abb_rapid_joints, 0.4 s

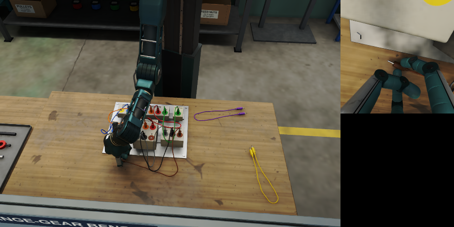R joints -11 16 70 -40 -92 -82, 463 3 855, 0 0 -100, -6 100 0, 25, tips 0 30 106, 14 8 152, -14 8 152. Torso joints 825. Base. Camera 901 438 1866, -58 -27 -77, -42 91 0
MoveAbsJ [-11.0,15.9,69.9,-39.6,-91.6,-81.6], vmax, fine, tool0;
g_MoveTo 24.9;
Set_thumb [0.0,29.7,106.4];
Set_index [14.2,8.2,152.0];
Set_middle [-14.0,8.1,152.0];
Set_torso [824.7];
Set_base [0.0,0.0,0.0];

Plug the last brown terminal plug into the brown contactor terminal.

g_MoveTo 3.7;
Set_thumb [0.0,29.6,106.3];
Set_index [-5.1,-2.6,140.0];
Set_middle [5.3,-2.7,139.9];
